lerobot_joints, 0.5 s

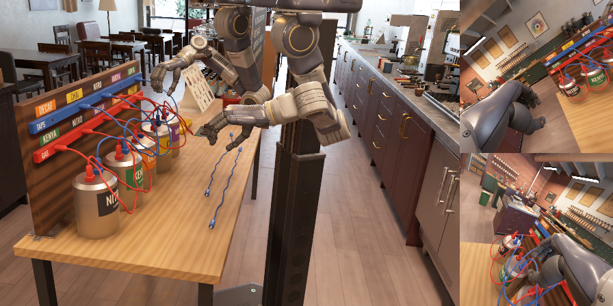R joints -14 -22 70 133 79 -90 -45, 309 -267 404, 32 26 -91, 85 34 40, 26, tips 15 26 124, 21 67 125, 4 67 125, -12 68 122, -28 70 109. L joints -10 -29 68 129 91 -87 -57, 289 269 399, 37 -30 -88, -78 41 -47, 26, tips 15 -26 124, 21 -67 125, 4 -67 125, -12 -68 122, -28 -69 109. Torso joints 826. Base. Camera 622 1108 734, -36 -85 -37, -93 37 4
{"right_j1.pos": -14.2, "right_j2.pos": -21.6, "right_j3.pos": 69.6, "right_j4.pos": 132.5, "right_j5.pos": 78.6, "right_j6.pos": -89.8, "right_j7.pos": -44.5, "right_grip.pos": 27, "right_thumb_x.pos": 15.2, "right_thumb_y.pos": 26.0, "right_thumb_z.pos": 124.4, "right_index_x.pos": 21.3, "right_index_y.pos": 67.4, "right_index_z.pos": 125.3, "right_middle_x.pos": 4.1, "right_middle_y.pos": 67.3, "right_middle_z.pos": 125.1, "right_ring_x.pos": -12.1, "right_ring_y.pos": 68.0, "right_ring_z.pos": 122.0, "right_little_x.pos": -27.7, "right_little_y.pos": 69.7, "right_little_z.pos": 109.2, "left_j1.pos": -10.3, "left_j2.pos": -29.1, "left_j3.pos": 68.4, "left_j4.pos": 128.6, "left_j5.pos": 91.2, "left_j6.pos": -87.3, "left_j7.pos": -56.9, "left_grip.pos": 28, "left_thumb_x.pos": 15.0, "left_thumb_y.pos": -25.9, "left_thumb_z.pos": 124.4, "left_index_x.pos": 21.1, "left_index_y.pos": -67.5, "left_index_z.pos": 125.3, "left_middle_x.pos": 4.2, "left_middle_y.pos": -67.1, "left_middle_z.pos": 125.2, "left_ring_x.pos": -12.4, "left_ring_y.pos": -68.4, "left_ring_z.pos": 121.5, "left_little_x.pos": -27.8, "left_little_y.pos": -69.4, "left_little_z.pos": 108.8, "t1.pos": 825.9, "forward.pos": 0.0, "left.pos": 0.0, "turn_left.pos": 0.0}

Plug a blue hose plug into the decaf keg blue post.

{"right_j1.pos": -6.4, "right_j2.pos": -27.1, "right_j3.pos": 67.0, "right_j4.pos": 128.6, "right_j5.pos": 90.3, "right_j6.pos": -90.4, "right_j7.pos": -57.6, "right_grip.pos": 28, "right_thumb_x.pos": 15.1, "right_thumb_y.pos": 25.2, "right_thumb_z.pos": 124.6, "right_index_x.pos": 21.4, "right_index_y.pos": 67.8, "right_index_z.pos": 125.2, "right_middle_x.pos": 3.8, "right_middle_y.pos": 67.1, "right_middle_z.pos": 124.9, "right_ring_x.pos": -12.1, "right_ring_y.pos": 67.9, "right_ring_z.pos": 122.0, "right_little_x.pos": -27.8, "right_little_y.pos": 69.8, "right_little_z.pos": 109.2, "left_j1.pos": -10.3, "left_j2.pos": -29.1, "left_j3.pos": 68.4, "left_j4.pos": 128.6, "left_j5.pos": 91.2, "left_j6.pos": -87.3, "left_j7.pos": -56.9, "left_grip.pos": 28, "left_thumb_x.pos": 15.4, "left_thumb_y.pos": -25.9, "left_thumb_z.pos": 124.4, "left_index_x.pos": 21.1, "left_index_y.pos": -68.1, "left_index_z.pos": 125.1, "left_middle_x.pos": 4.2, "left_middle_y.pos": -66.8, "left_middle_z.pos": 125.2, "left_ring_x.pos": -12.3, "left_ring_y.pos": -68.8, "left_ring_z.pos": 121.2, "left_little_x.pos": -28.1, "left_little_y.pos": -69.8, "left_little_z.pos": 108.7, "t1.pos": 825.9, "forward.pos": 0.0, "left.pos": 0.1, "turn_left.pos": 0.0}
